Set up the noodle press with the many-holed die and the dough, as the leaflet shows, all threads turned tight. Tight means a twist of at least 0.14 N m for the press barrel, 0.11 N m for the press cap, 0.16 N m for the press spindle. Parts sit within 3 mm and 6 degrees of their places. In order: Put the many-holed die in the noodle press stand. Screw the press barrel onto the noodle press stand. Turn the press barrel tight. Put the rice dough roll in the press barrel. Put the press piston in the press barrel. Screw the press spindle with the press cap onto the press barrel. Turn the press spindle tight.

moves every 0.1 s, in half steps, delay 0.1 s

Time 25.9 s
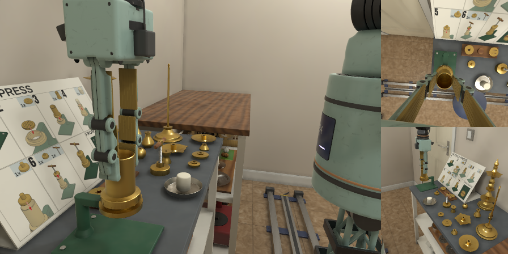C515 R473544353500600500533500594050e519354376

R501502498499580502500
R500502500498580499500
R500502500498582499500
R500502500500582500500
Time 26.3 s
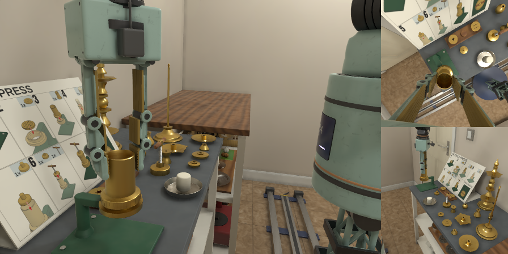C515 R473544353500600500581500559050e519354376

R500502500502582501500
R500502500500582500500
R500502500497582500500
R500502500497584500500
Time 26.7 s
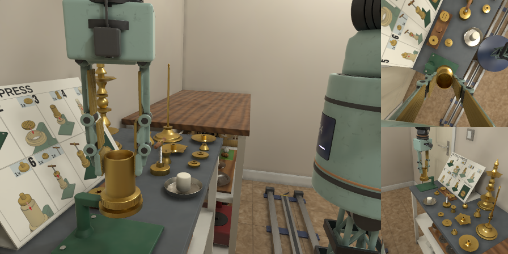C515 R473544353500600500600500503050e519354376

R500502500500584500500
R500502500503582500500
R501502498500582500500
R501502498500578500500
